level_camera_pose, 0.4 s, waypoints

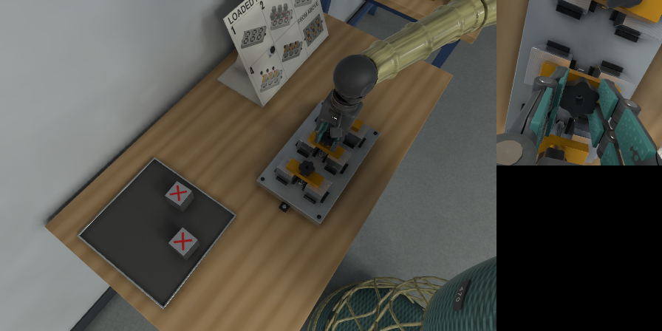R 235 755 490, 1 100 0, -84 1 55, 35. Base. Camera 855, 2 88 47, 100 -2 0
R559689372501600500416501555035 B500500500

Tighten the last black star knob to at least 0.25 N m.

R559689372501600499483501599025
